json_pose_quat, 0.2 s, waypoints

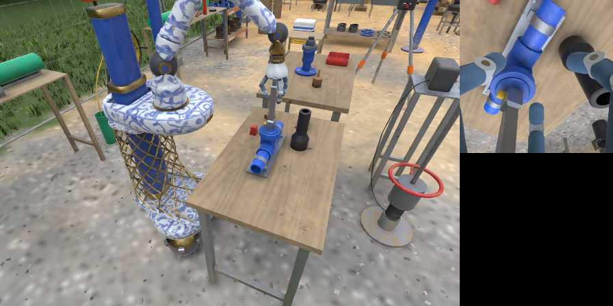R 478 182 930, 7 0 -100, 100 3 7, 67, tips 0 -42 147, 36 21 147, -36 21 146. Base. Camera 712 -793 1433, -33 70 -64, 91 41 -2
{"arm": {"position": [0.478, 0.182, 0.930], "rotation": [0.025, 0.696, 0.717, 0.022], "gripper": 0.067, "thumb": [0.000, -0.042, 0.147], "index": [0.036, 0.021, 0.147], "middle": [-0.036, 0.021, 0.146]}, "base": [0.000, 0.000, 0.000]}

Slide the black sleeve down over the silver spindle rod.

{"arm": {"position": [0.531, 0.185, 0.929], "rotation": [0.016, 0.697, 0.717, 0.018], "gripper": 0.068}}
